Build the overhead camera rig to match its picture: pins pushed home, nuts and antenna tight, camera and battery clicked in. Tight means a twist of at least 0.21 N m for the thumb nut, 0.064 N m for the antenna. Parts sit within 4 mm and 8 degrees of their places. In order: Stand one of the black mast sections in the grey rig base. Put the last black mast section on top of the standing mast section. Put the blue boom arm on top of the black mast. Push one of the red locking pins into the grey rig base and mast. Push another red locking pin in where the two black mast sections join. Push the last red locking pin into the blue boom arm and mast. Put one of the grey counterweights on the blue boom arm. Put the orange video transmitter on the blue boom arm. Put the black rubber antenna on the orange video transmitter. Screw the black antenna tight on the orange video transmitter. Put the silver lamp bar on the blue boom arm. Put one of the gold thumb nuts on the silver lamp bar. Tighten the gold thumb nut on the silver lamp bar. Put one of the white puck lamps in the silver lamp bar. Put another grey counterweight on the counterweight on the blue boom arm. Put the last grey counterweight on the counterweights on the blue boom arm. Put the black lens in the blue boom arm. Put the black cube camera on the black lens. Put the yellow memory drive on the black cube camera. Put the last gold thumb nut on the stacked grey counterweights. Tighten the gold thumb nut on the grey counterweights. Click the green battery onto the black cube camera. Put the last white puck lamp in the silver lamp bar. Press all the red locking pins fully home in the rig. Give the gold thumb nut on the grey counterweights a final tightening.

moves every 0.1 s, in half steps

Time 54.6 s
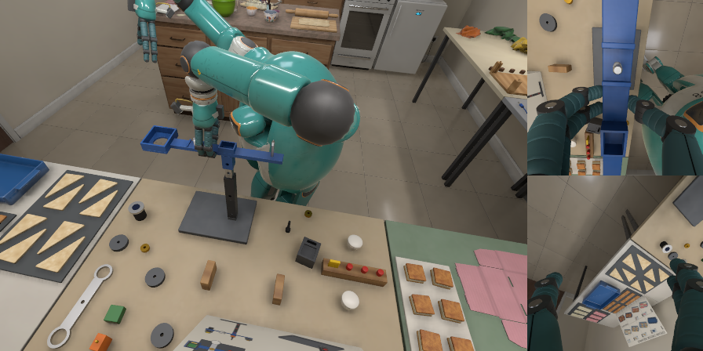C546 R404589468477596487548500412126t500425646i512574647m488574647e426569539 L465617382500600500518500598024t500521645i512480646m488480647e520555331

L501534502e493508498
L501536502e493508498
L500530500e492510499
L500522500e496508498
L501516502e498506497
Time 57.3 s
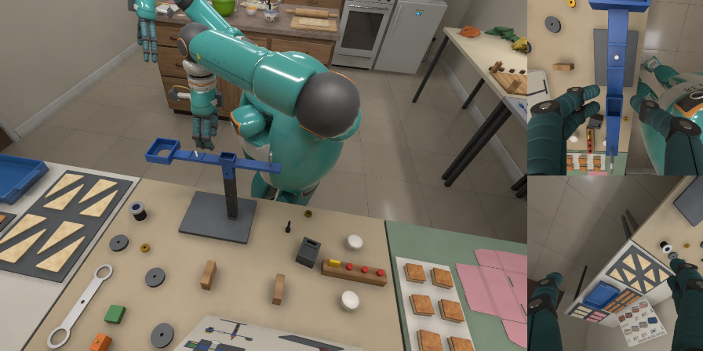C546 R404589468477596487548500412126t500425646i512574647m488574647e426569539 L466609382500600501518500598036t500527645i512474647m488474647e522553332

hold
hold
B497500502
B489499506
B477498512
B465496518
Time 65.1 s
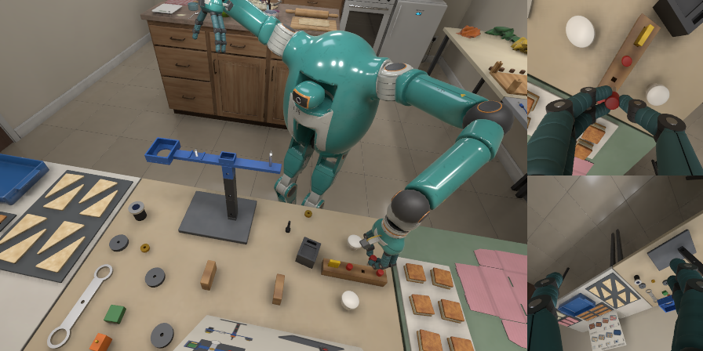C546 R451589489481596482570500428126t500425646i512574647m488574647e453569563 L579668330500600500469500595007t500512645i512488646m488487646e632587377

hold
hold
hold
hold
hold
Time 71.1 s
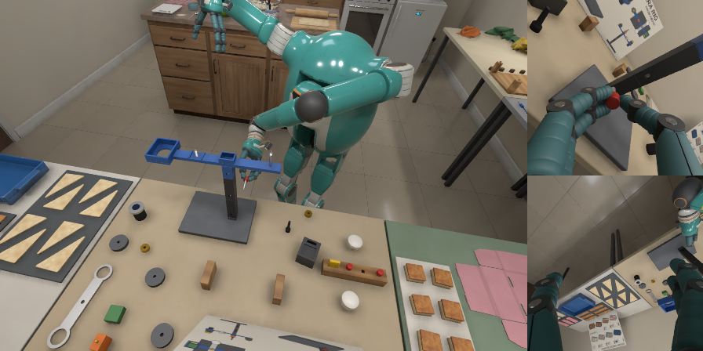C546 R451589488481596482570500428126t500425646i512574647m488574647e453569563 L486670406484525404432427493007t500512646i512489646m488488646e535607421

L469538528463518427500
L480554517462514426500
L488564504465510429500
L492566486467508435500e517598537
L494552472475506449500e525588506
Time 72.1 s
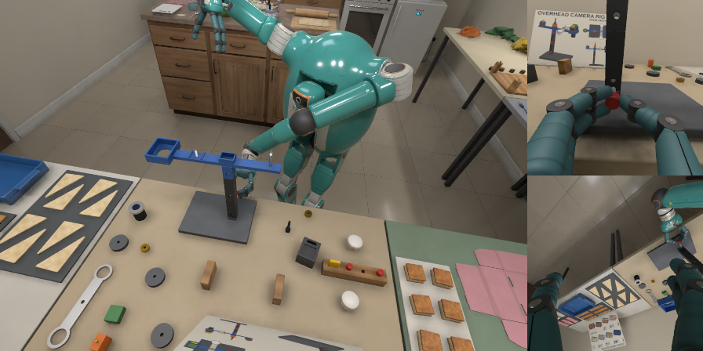C546 R451589488481596482570500428126t500425646i512574647m488574647e453569563 L480687402483500402401500517007t500512646i512489646m488488646e536634437

hold
hold
hold
L499500496
L498498491497500500500
L499496488e506508488
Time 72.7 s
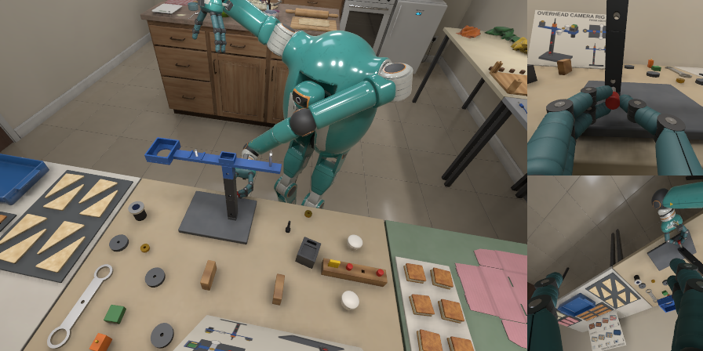C546 R451589489481596481570500428126t500425646i512574647m488574647e453569563 L479687400483499401401500517007t500512646i512489646m488488646e536633436

L498498491498502501500e506510485
L500498490498502501500e506508488
L500498490e506506491
L499498488497500500500e506506491
L497500490e504508492
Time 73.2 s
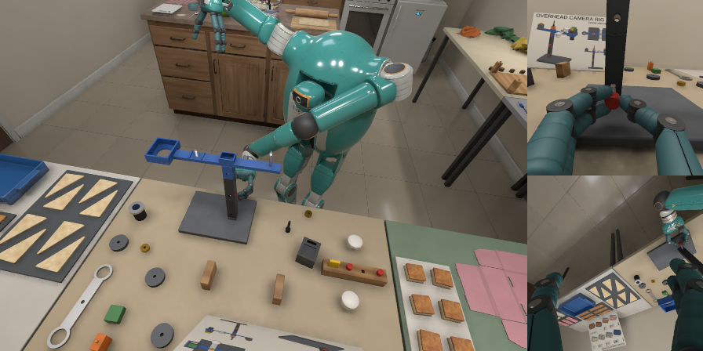C546 R451589489481596482570500428126t500425646i512574647m488574647e453569563 L479686398482498402402500518007t500512646i512489646m488488646e538635433

L497500490
L499498488
L499498488498502501500
L497500490
L497500490500500500500
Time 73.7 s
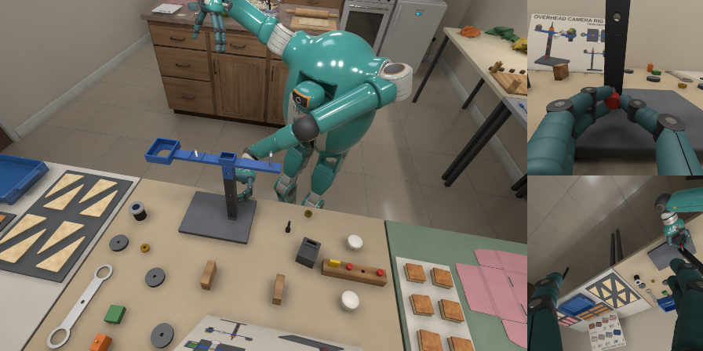C546 R451589488481596481570500428126t500425646i512574647m488574647e453569563 L479686395481497402402500519007t500512646i512489646m488488646e539636431

L498500491
L497500490
L497500490
L499500488
L499500488
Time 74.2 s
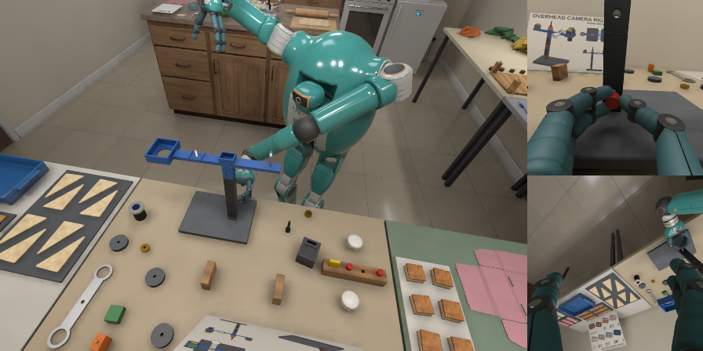C546 R451589488481596481570500428126t500425646i512574647m488574647e453569563 L478686392482497402402500518007t500512646i512489646m488488646e539636431

L499500488
L497500490t500490495m500507498
L497500490
L499500488
L499500488
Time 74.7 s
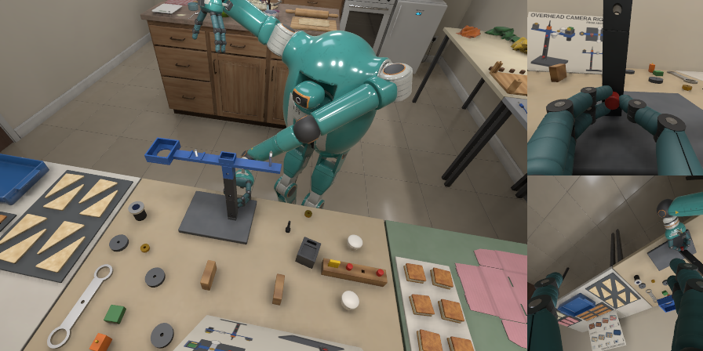C546 R451589488481596481570500428126t500425646i512574647m488574647e453569563 L478686389482497402402500518007t500512645i512489646m488488646e539636430

L497500490
L497500490
L498500491
L498500494
L498500494
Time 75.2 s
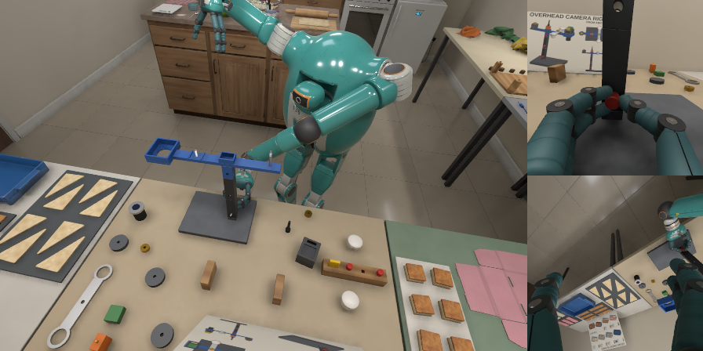C546 R451589489481596481570500428126t500425646i512574647m488574647e453569563 L477686387482497402402500518007t500512645i512489646m488488646e540636429

L500500500
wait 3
L499500498
hold
Lt500492497i500506498m500506498
Lt500497499i500502499m500502499
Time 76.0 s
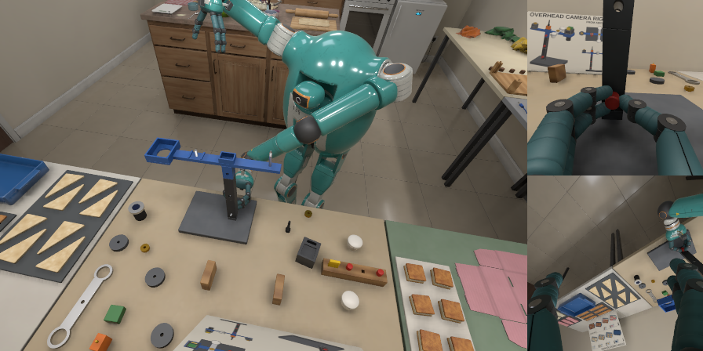C546 R451589489481596481570500428126t500425646i512574647m488574647e453569563 L477686387482497402402500518007t500512645i512489646m488488646e540636429

L500498500t500501500i500499500m500499500
Lt500502500i500498500m500498500
L500500503t500503500i500497500m500497500
Lt500504500i500496500m500496500
hold
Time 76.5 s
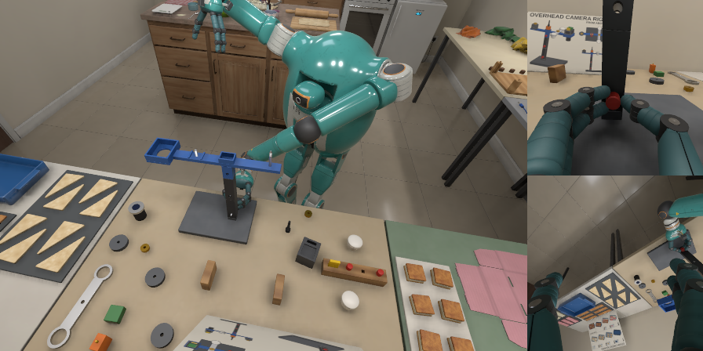C546 R451589488481596481570500428126t500425646i512574647m488574647e453569563 L477686388482497402402500518014t500516645i512485646m488484646e539636429

hold
Li500498500
L501500502t500501500
L502500513
L504498522t500501500
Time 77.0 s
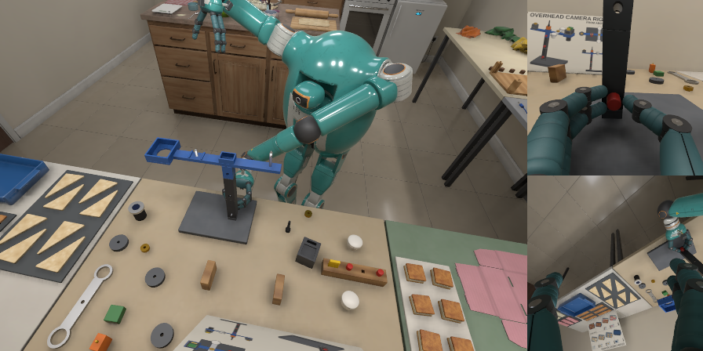C546 R451589488481596482570500428126t500425646i512574647m488574647e453569563 L477686389482497402402500518019t500518645i512483647m488483646e539636429

L499496526
L491490522
L486488515
L484488509
L488492504
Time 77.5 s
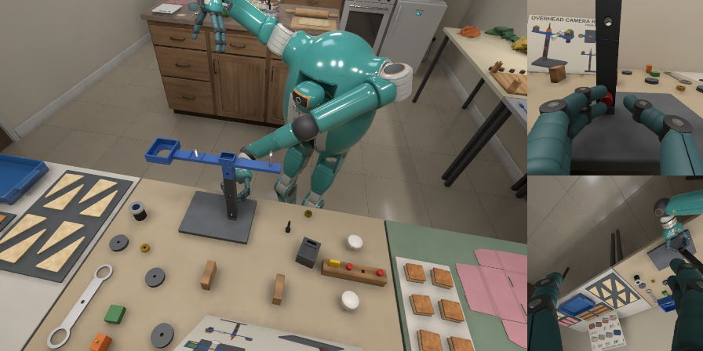C546 R451589488481596482570500428126t500425646i512574647m488574647e453569563 L475684394482497402402500518019t500519645i512482647m488483646e538635433

hold
hold
hold
L500498497
L500500493
L497500490
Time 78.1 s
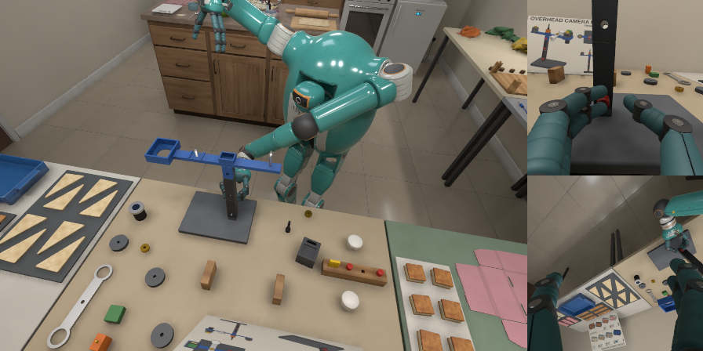C546 R451589488481596481570500428126t500425646i512574647m488574647e453569563 L475683393482497402402500518019t500519645i512482647m488483646e538635433

L497500490
L497500490
L499500488
L500500500m500499501
hold
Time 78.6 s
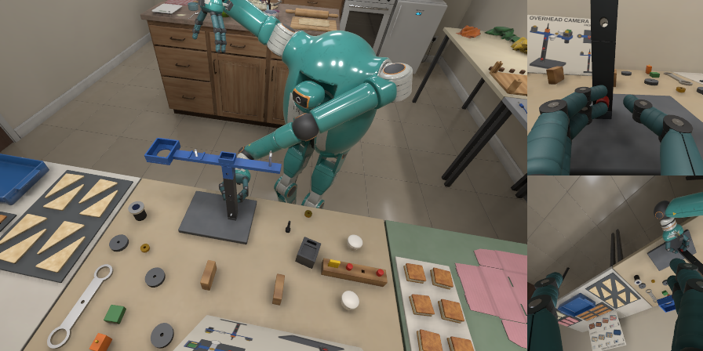C546 R451589489481596481570500428126t500425646i512574647m488574647e453569563 L474683392482497402402500518019t500519645i512482647m488483646e538636432

hold
hold
hold
hold
L508498521501500502500t500502500i500498500m500498501
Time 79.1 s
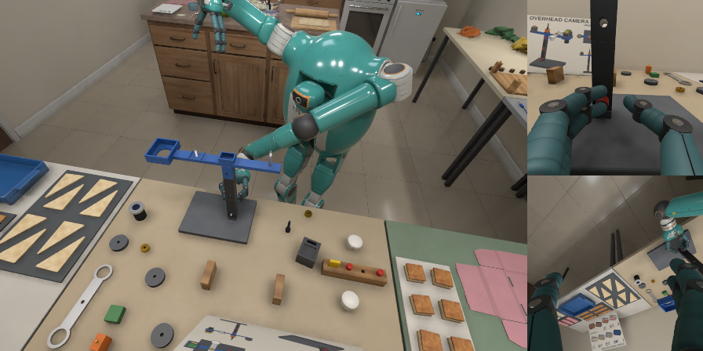C546 R451589489481596481570500428126t500425646i512574647m488574647e453569563 L474683392482497402402500518019t500519645i512482647m488482646e538636433

L520496540504500505500m500497501
L538492524515500514500m500498500
L556488495527498522500
L572480469534496529500
L583478451542492536500
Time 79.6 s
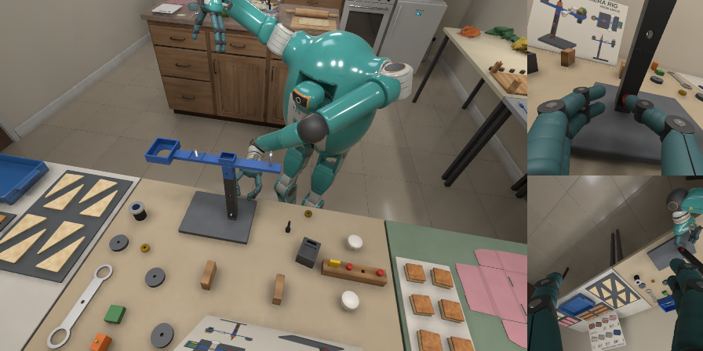C546 R451589488481596481570500428126t500425646i512574647m488574647e453569563 L488681393482514403404478515023t500521645i512481647m488480647e541625417

L593474438545488541500
L597474433547484543500
L600474430548480541500
L600476430550476540500
L599478432549474539500
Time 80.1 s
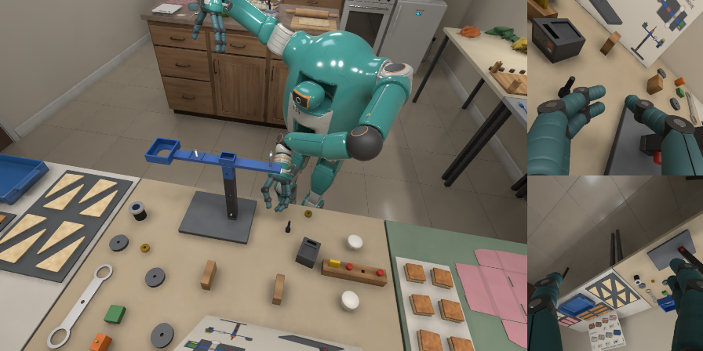C546 R451589488481596481570500428126t500425646i512574647m488574647e453569563 L515675376484549414420443482023t500521645i512481647m488480647e569612384

L600480430549470536500
L602482429547468533500
L602484429547466530500
L601488428546462528500e654452490
L599490429545458524500
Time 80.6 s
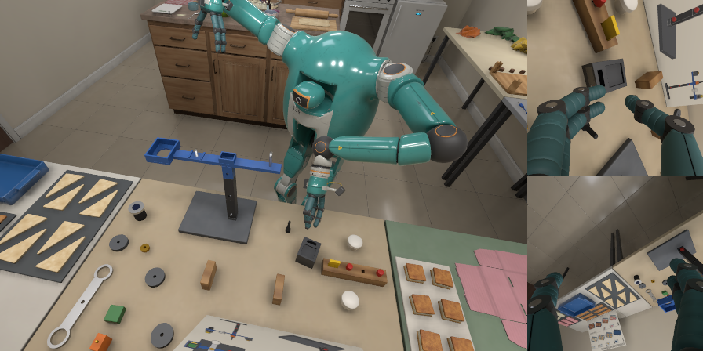C546 R451589488481596481570500428126t500425646i512574647m488574647e453569563 L542672358489578438452441435023t500521645i512481647m488480647e612601373

L599492429546458521500
L601494428546456518500
L601496428544452515500
L601498428543450511500
L599498429542450506500
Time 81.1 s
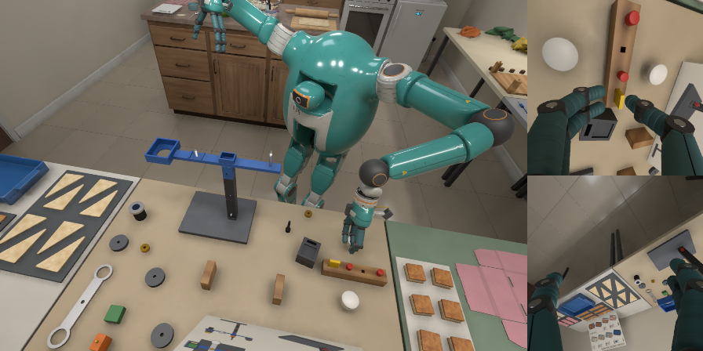C546 R451589489481596481570500428126t500425646i512574647m488574647e453569563 L569671340495596471495471404023t500521645i512481647m488480647e639593379

L602500429542450503500
L595508434538452501500
L583522443533458498500
L557534460525470496500
L527542480510484497500
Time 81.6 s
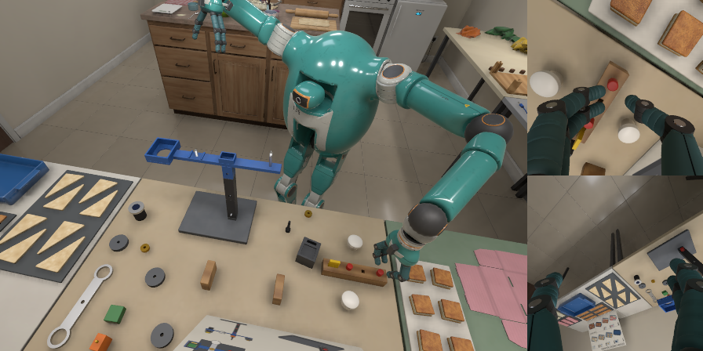C546 R451589488481596481570500428126t500425646i512574647m488574647e453569563 L590676326499600500531500405023t500521645i512481647m488480647e640596379

L508536494
L500518500
L501504502500500500500
hold
hold
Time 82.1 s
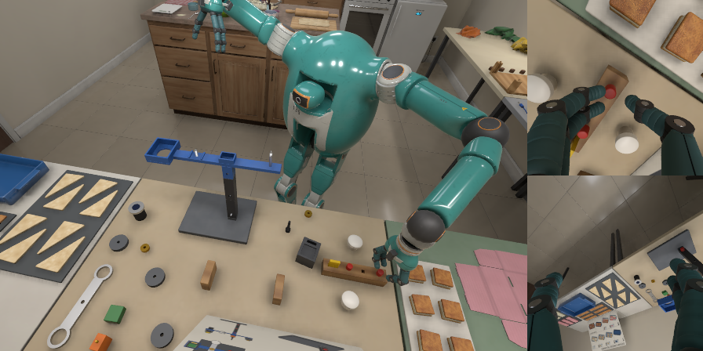C546 R451589488481596481570500428126t500425646i512574647m488574647e453569563 L591680326500600500532500405023t500521645i512481647m488480647e639598378

L498512507e497496500
L496522511t500496500i500504500m500504500
L499526508t500495500i500505500m500505500
L501526504t500495500i500505500m500505500
L500516500t500495500i500505500m500505500
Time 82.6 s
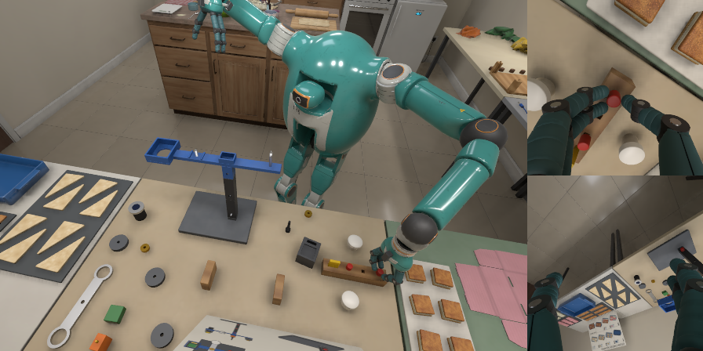C546 R451589488481596482570500428126t500425646i512574647m488574647e453569563 L590686327500600500532500405014t500516645i512485647m488485647e639599378

L499506498t500495500i500505500m500505500
Lt500495500i500505500m500505500
Lt500499499i500501499m500501499
Lt500495497i500503498m500504498
Lt500491496i500506497m500507497
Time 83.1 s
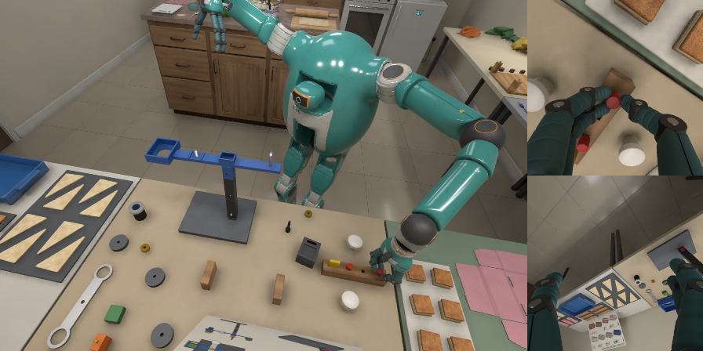C546 R451589488481596482570500428126t500425646i512574647m488574647e453569563 L590686327500600500532500405009t500513645i512488646m488487647e638600378

L500496500t500489496i500508497m500508497
L500474500
L499448498m500508497
L497434500499502498500
L492430506497504500500
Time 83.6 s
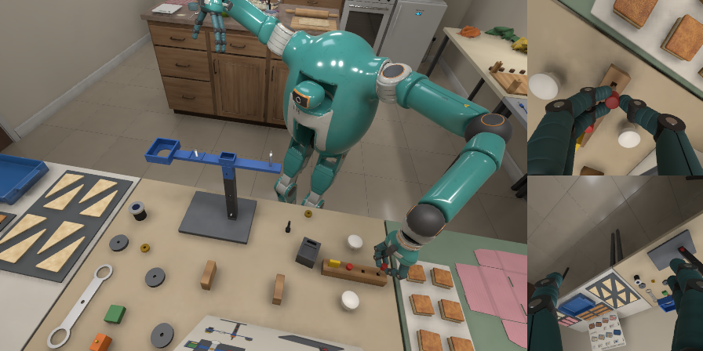C546 R451589489481596481570500428126t500425646i512574647m488574647e453569563 L590675327500600499531499405007t500512645i512488646m488487646e640596379

L474438522490510503500
L455448536480520503500
L432460556471530502500
L414470569464536502500e501478504
L406480575463538500500
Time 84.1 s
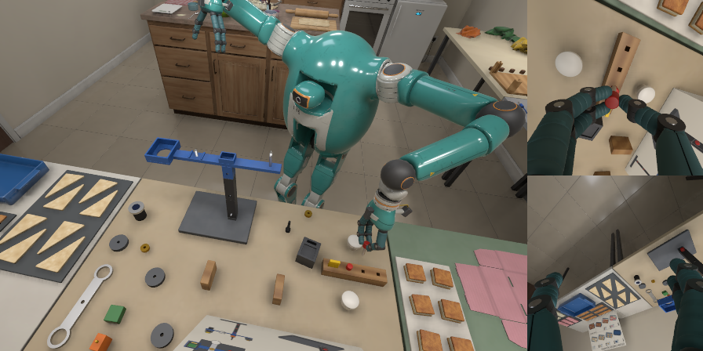C546 R451589488481596482570500428126t500425646i512574647m488574647e453569563 L573663340496597475508475403007t500512645i512488646m488487646e644589382

L403484577460538497500
L404490579459536495500
L403492580458536494500
L403496577457536489500e394522469
L403498577458534487500e370524472
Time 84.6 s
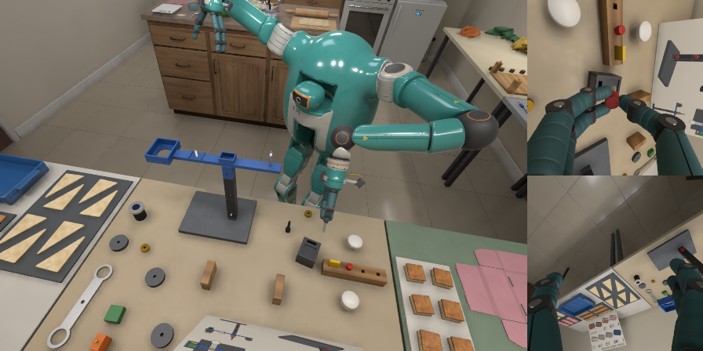C546 R451589488481596482570500428126t500425646i512574647m488574647e453569563 L547661360489581442474442423007t500512645i512488646m488487646e626592375

L405500576458530484500
L403502577456528481500
L402502576454528479500
L403504577456526478500e322516545
L404506579455522476500e313482577
